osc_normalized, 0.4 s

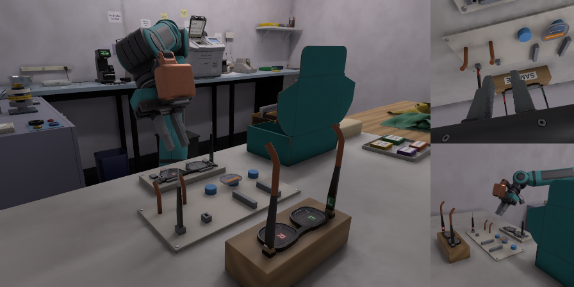R 485 -103 123, 60 15 -78, -23 97 0, 24. Camera 1012 -262 304, -86 40 -32, 43 91 0

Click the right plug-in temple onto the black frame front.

[0.496, -0.192, -0.116, 0.006, -0.004, -0.011, 0.57]
